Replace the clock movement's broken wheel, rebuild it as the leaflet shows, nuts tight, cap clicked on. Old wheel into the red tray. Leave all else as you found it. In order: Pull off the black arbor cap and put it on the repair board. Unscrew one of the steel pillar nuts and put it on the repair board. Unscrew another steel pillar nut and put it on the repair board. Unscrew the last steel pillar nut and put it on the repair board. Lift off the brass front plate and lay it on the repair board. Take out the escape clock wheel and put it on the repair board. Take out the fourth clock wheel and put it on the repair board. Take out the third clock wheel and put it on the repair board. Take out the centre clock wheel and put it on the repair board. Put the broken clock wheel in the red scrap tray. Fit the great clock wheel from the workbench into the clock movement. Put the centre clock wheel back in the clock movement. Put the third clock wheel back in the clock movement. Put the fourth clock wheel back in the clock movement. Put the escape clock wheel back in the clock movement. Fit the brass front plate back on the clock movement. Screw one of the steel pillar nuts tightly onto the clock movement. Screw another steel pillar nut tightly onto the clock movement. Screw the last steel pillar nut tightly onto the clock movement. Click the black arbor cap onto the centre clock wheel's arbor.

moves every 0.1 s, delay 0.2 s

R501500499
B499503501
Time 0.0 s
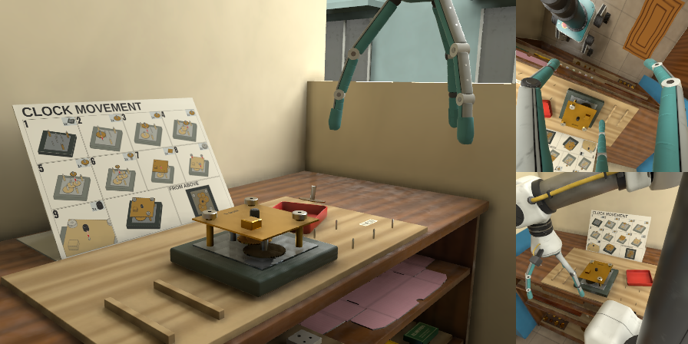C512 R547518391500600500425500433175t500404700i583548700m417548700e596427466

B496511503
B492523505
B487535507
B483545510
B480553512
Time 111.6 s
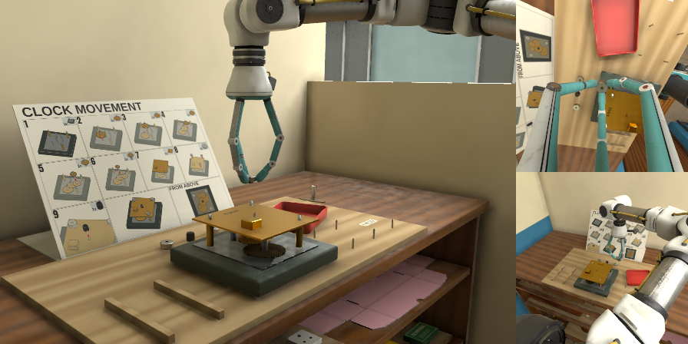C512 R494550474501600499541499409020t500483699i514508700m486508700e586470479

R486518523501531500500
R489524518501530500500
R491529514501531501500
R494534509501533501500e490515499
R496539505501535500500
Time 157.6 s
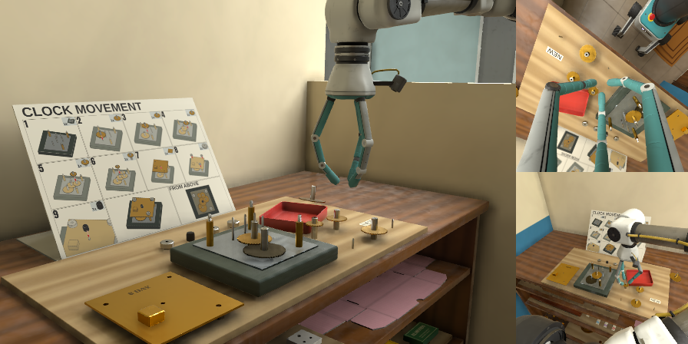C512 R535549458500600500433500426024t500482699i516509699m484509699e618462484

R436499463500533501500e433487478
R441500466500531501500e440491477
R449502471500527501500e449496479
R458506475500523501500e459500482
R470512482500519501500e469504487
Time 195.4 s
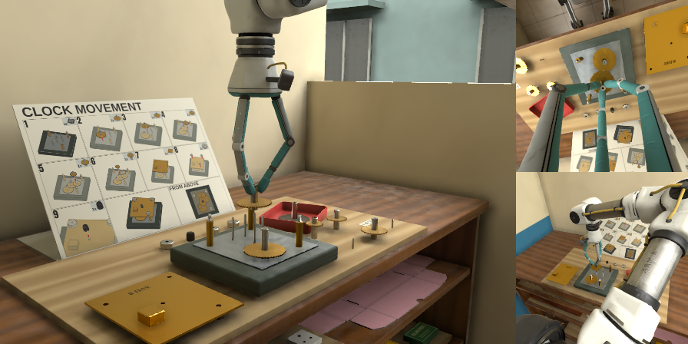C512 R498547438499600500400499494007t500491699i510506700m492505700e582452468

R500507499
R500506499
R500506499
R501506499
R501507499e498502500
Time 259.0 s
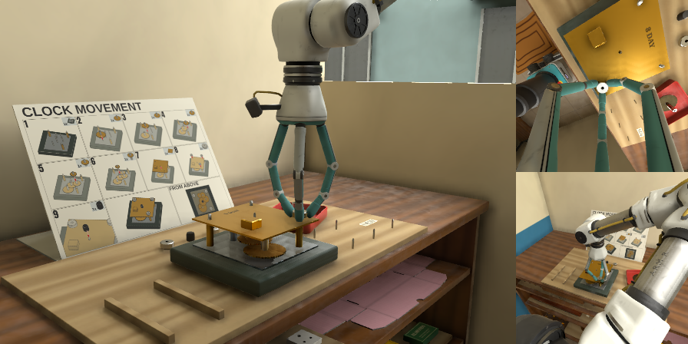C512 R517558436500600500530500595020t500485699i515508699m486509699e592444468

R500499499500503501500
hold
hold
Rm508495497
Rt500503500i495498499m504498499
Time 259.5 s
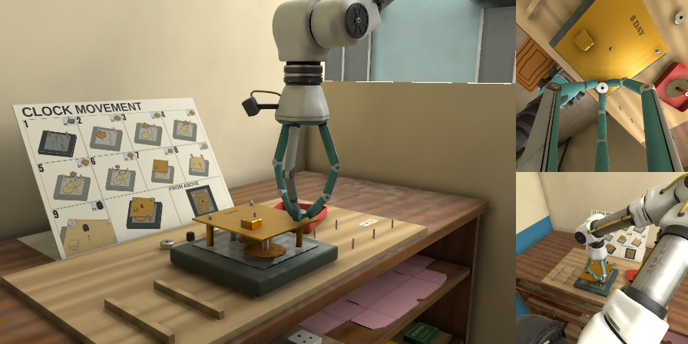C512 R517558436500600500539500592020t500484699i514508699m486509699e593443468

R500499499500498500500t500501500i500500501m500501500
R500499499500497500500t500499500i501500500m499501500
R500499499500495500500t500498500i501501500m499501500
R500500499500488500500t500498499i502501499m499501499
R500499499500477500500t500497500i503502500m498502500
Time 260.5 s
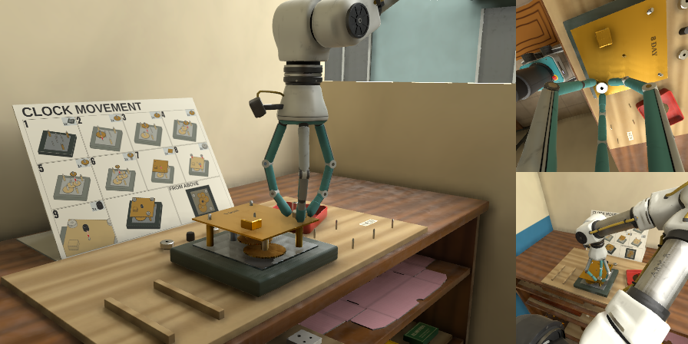C512 R517557436499600500481500598029t500479699i518510699m483511699e593448472

R500499499500425500500m499500500
R501499499501425500500e503518511
R501500499500425500500
R500500499500425500500e501516508
R500500499500425500500
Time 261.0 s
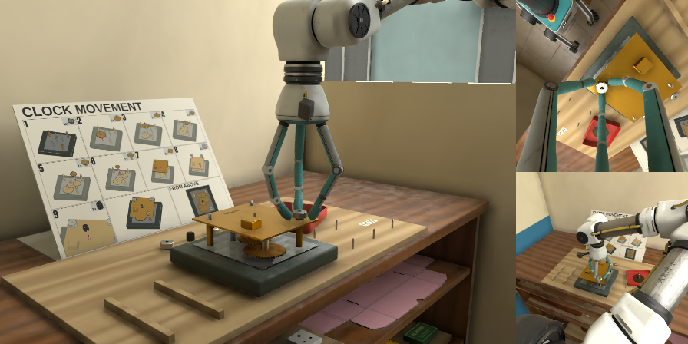C512 R517557436499600500405499533030t500478699i519510699m481511699e594456477

R499499498501425500500
R500499498501425500500e501515507
R500499498501425500500
R500499499501425500500
R500500499500425500500e501515506
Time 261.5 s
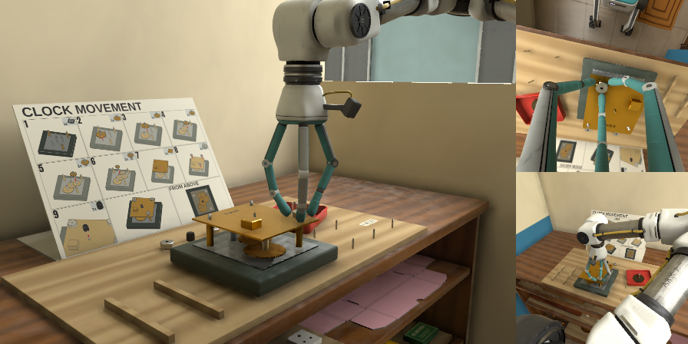C512 R517557436500600500425500434030t500478699i519510699m481511699e595462479

R500500499500425500500
R500500498500425500500
R500499498501424500500e500514505
R500499498501424500500
R500499499501425500500e501511504
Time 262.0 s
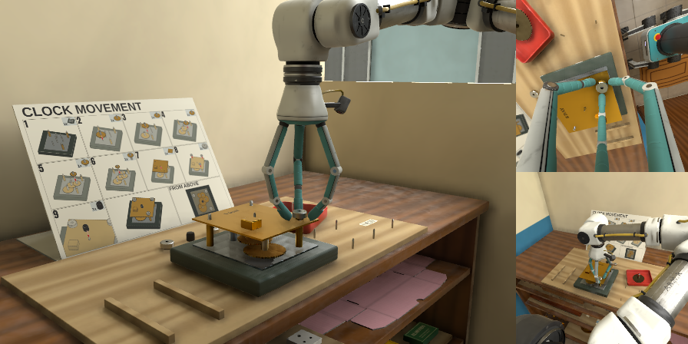C512 R517557436500600500520500402030t500478699i519510699m481511699e595469482

R500499499500425500500
R501500499500425500500e503510504
R500499499500425500500
R500499498501425500500
R500500498500438500500e501509503
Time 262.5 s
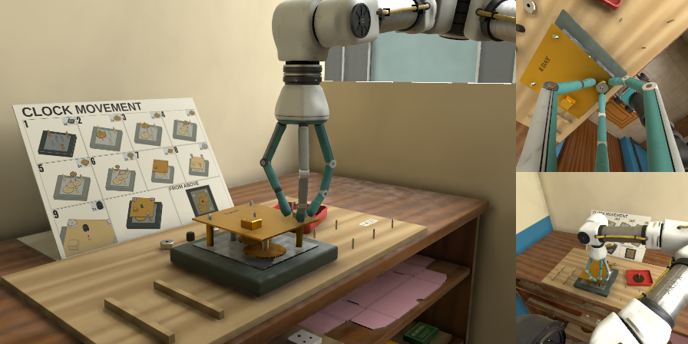C512 R517557436500600500595500470030t500478699i519510699m481511699e595473483

R500500499500460500500
R500500499500481500500
hold
hold
hold
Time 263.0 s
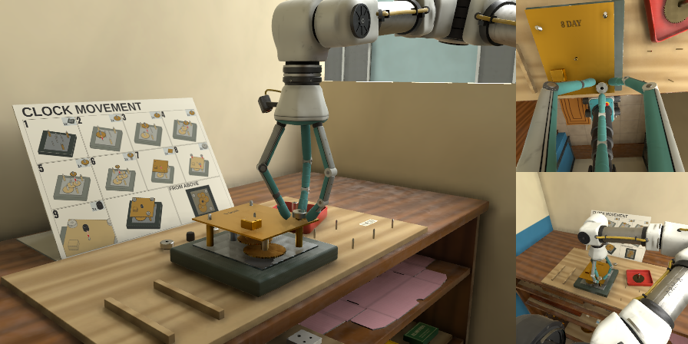C512 R517557436500600500597500525030t500478699i519510699m481511699e595475483

Rt500502500i498499500m502499500
Rt500504500i496498500m504498500
Rt500504500
Rt500504500i496498500m504498500
Rt500504500i496498500m504498500
Rt500499500i500501500m500499500
Rt500504499i495497498m505497498
Rt500508497i490494496m510494496
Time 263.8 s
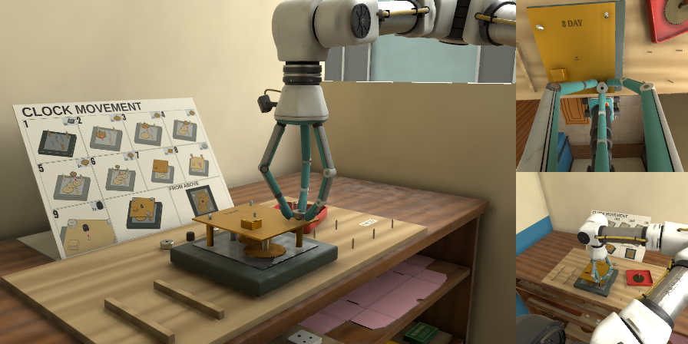C512 R517558436500600500597500525020t500483699i514508699m486508699e594475483

R501499499500503500500m511494496
R501499499500517500500
R501499499500534500500i490495497
R500499499500552500500m509494497e502494499
R500499498500564500500i489497497
R500499498500571500500e501488497
R500499498500574500500
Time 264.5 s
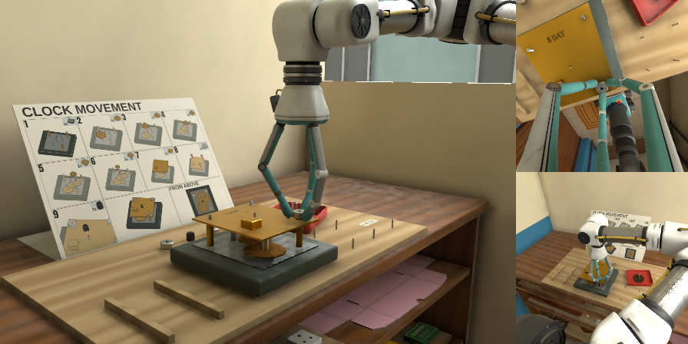C512 R517558436500600500597500477019t500484699i514506699m487509699e595473483

R500499498500575500500t500504499i492501498m505494498
R500499498500576500500t500505498i491500497m506493497e502489497
R500499498500576500500t500506498i490499497m507492497
R500499498500575500500t500507498i489498497m509492496e501487496
R500499498500575500500i489499497
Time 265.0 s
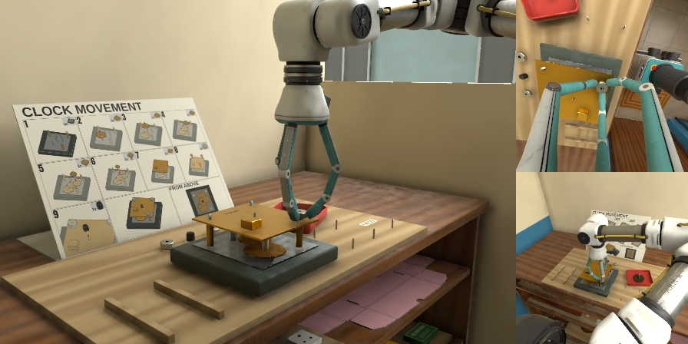C512 R517558436500600500529500404020t500484699i514507699m486508699e595468482

R500499498500575500500e499488495
R500499498500575500500
R499499499500575500500e501486495
R499499499500576500500
R499499499500576500500e501484494
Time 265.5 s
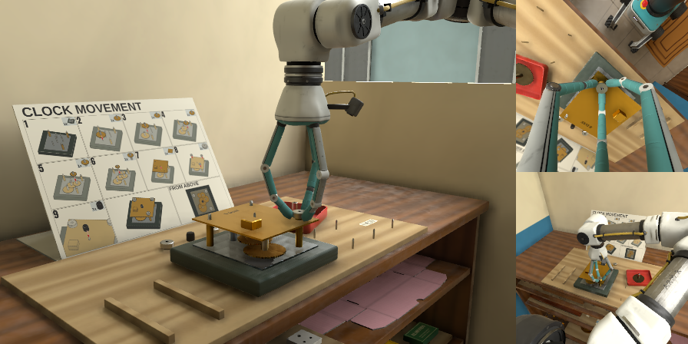C512 R517558436500600500431500427019t500484699i514507699m486508699e595463480

R500499499500576500500
R500499499500575500500e500485493
R500499499500575500500
R500499499500575500500e500484492
R500499499500575500500
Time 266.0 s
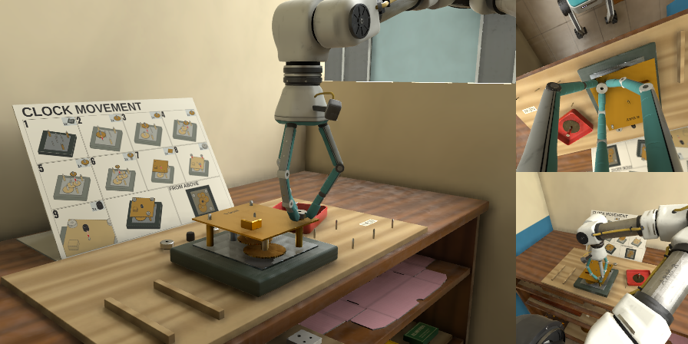C512 R517558436500600500403500524019t500484699i514507699m486508699e594457477

R500499499500575500500e501482491
R500500499500575500500
R501499499500576500500e500480488
R501499499500576500500
R501499499500572500500
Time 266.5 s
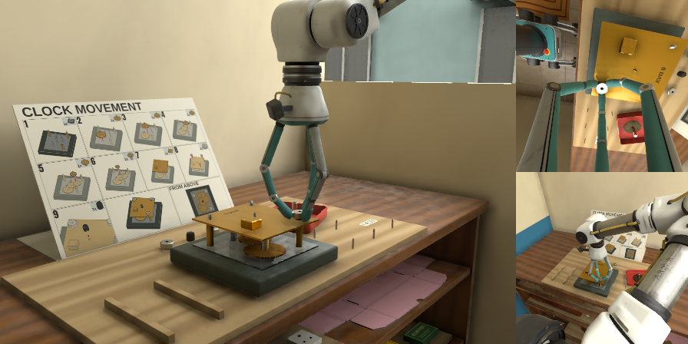C512 R517558436500600500473500596019t500484699i513508699m486508699e593450472

R501499499501552500500
hold
hold
R501499499500503500500
hold
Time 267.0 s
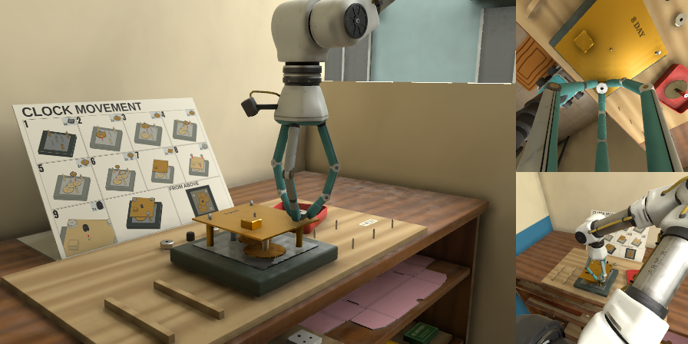C512 R517558436500600500539500592019t500484699i513508699m486508699e592445469

Ri489499497m510491496
R501499498500499500500t500503499i495500499m505496498
R501499498500498500500t500501500i501500500m500501500e500499499
R501499498500496500500t500499500m499501500
R501499499500495500500t500498500i501501500m498501500
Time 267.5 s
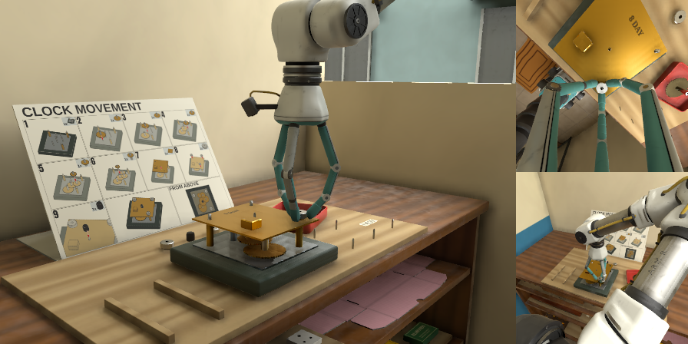C512 R517558436500600500539500592021t500483699i514508699m485509699e593445469

R500500499500487500500t500498500i501501500m498501500
R500500499500476500500t500497500i502502500m497501500
R500500499501461500500
R500499498501445500500i502501500e502515511
R500499498500434500500t500499500i501501500m499501500
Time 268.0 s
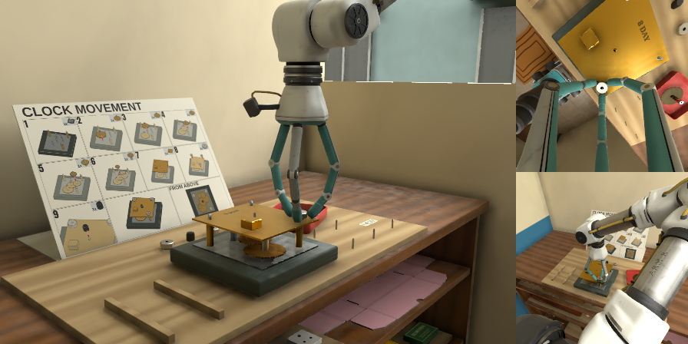C512 R517558436500600500516500599028t500480699i517510699m482510699e593446470

R500499498500428500500i501501500
R500500499500426500500e504521514
R500500499500425500500
R500499499500425500500e502518510
R500499498500425500500
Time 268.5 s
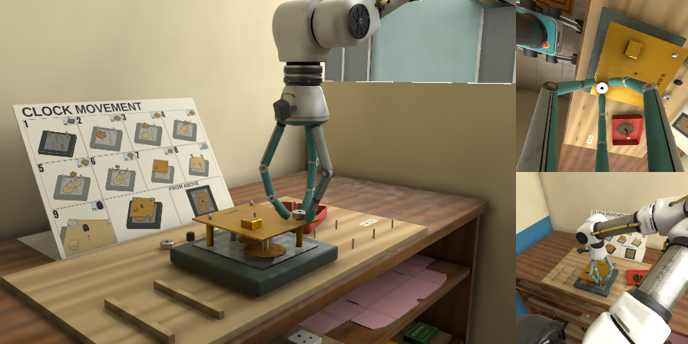C512 R517558436500600500428500569030t500479699i519511700m481511699e594454475

R500499499500425500500e503516509
R500500499501425500500
R500500498501425500500
R500500498501425500500e500517507
R500499498500425500500
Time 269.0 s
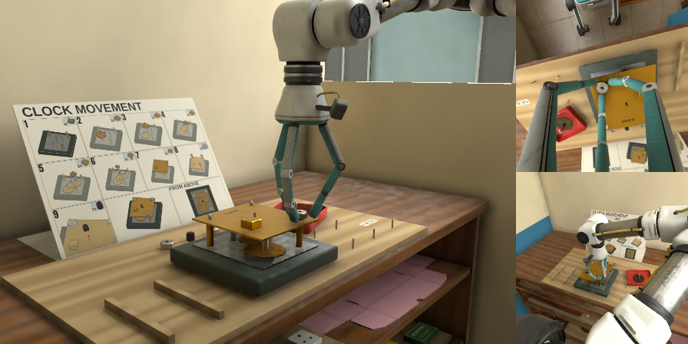C512 R517558436500600500404500471031t500479699i519511700m481511699e595461479

R500499499500425500500e502514506
R500499499500425500500
R500499499501425500500e502511505
R500499498501425500500
R500499498501425500500
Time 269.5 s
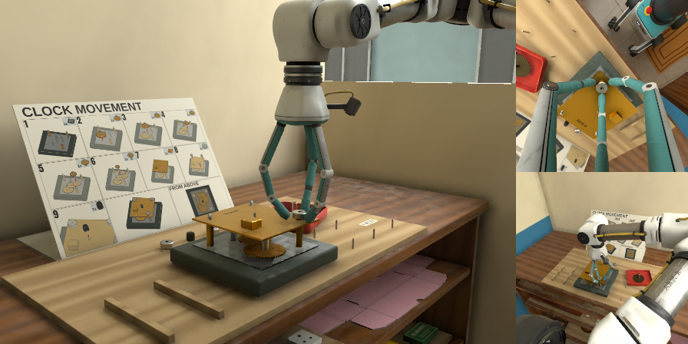C512 R517558436500600500478500402031t500479699i519511700m481511699e595467481

R500500498500425500500e501514505
R500500499500425500500
R500500499500425500500e502511504
R500499499501425500500
R500499499501425500500e501509503
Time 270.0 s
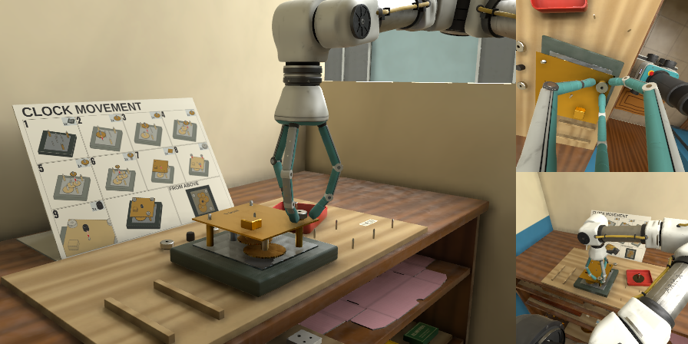C512 R517558436500600500574500433031t500479699i519511700m481511699e595472483

R500500499501425500500
R500500499500437500500
R500499498500460500500
hold
R500499498500494500500
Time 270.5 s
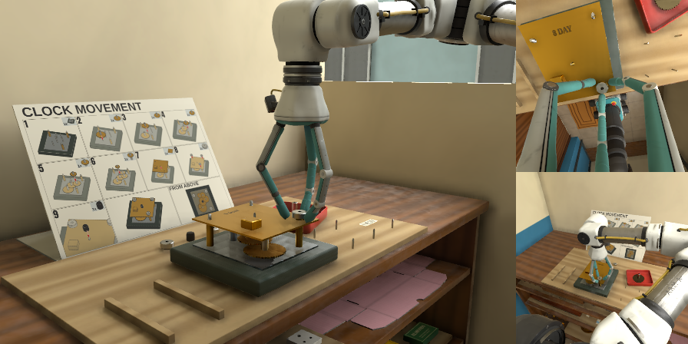C512 R517558436500600500598500519031t500479699i519511700m481511699e595475484

hold
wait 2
Rt500502500i498498500m502499500
Rt500504500i496497500m504497500
hold
Rt500504500i496498500m504498500
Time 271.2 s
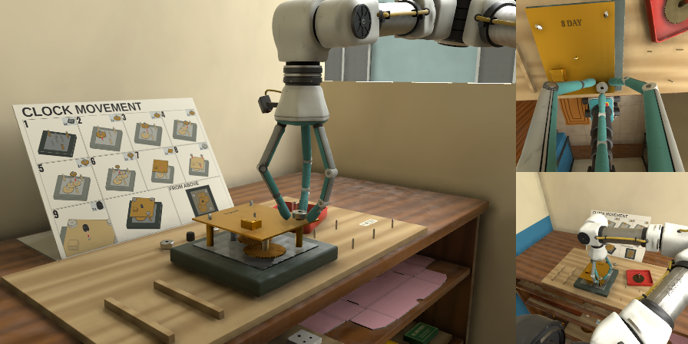C512 R517558436500600500597500525028t500480699i518510699m482511699e594476484

Rt500504500i499500500m504498500
Rt500499500m505498500
Rt500502499i495497498m504498498
Rt500506497i489494496m508495496
R500500499500503500500t500506498i491495497m507496497
R500499499500517500500e502497500
R500499499500534500500
